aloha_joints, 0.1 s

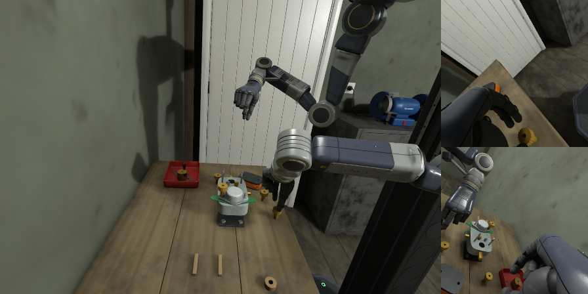R joints 42 12 -3 100 60 -110 -76, 396 -257 227, 16 27 -95, 48 82 31, 10, tips 15 29 125, 15 65 125, 6 43 74, -10 40 66, -21 39 59. L joints -7 2 -8 86 37 -87 -88, 327 29 60, 0 0 -100, 20 98 0, 29, tips 15 -25 124, 23 -69 125, 6 -69 125, -10 -41 66, -21 -39 59. Torso joints 784. Base. Camera 534 518 430, -6 -92 -39, -100 4 6
[-0.121, 0.039, -0.134, 1.508, 0.652, -1.518, -1.541, 0.30, 0.015, -0.025, 0.124, 0.023, -0.069, 0.125, 0.006, -0.069, 0.125, -0.010, -0.041, 0.066, -0.021, -0.039, 0.059, 0.740, 0.215, -0.048, 1.746, 1.045, -1.917, -1.331, 0.11, 0.015, 0.029, 0.125, 0.015, 0.065, 0.125, 0.006, 0.043, 0.074, -0.010, 0.040, 0.066, -0.021, 0.039, 0.059, 0.784, 0.000, 0.000, 0.000]

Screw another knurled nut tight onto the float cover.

[-0.120, 0.039, -0.133, 1.487, 0.653, -1.503, -1.555, 0.30, 0.015, -0.025, 0.124, 0.023, -0.069, 0.125, 0.006, -0.069, 0.125, -0.010, -0.041, 0.066, -0.021, -0.039, 0.059, 0.740, 0.215, -0.048, 1.747, 1.045, -1.917, -1.331, 0.11, 0.015, 0.028, 0.125, 0.015, 0.065, 0.125, 0.006, 0.044, 0.074, -0.010, 0.040, 0.066, -0.021, 0.038, 0.059, 0.784, 0.000, 0.000, 0.000]
